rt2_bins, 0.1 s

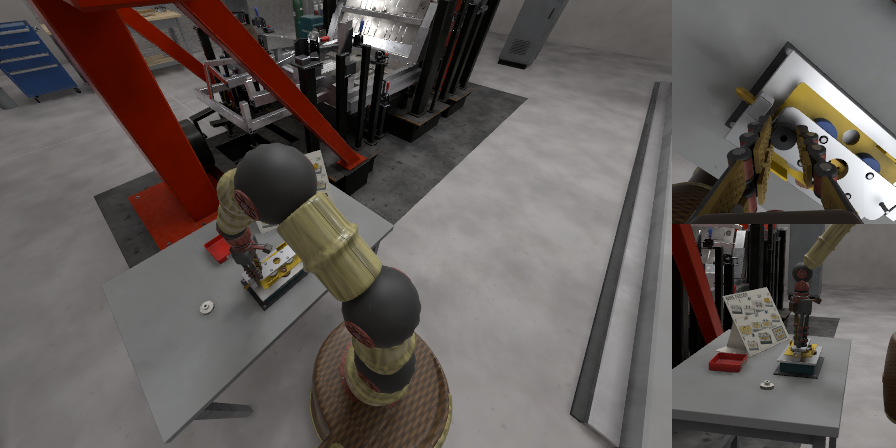R 546 85 131, 0 0 -100, 71 -70 0, 25. Base. Camera 34 140 924, 47 -42 -77, -66 -75 0

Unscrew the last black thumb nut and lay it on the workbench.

0 128 128 128 127 127 170 222 128 128 128
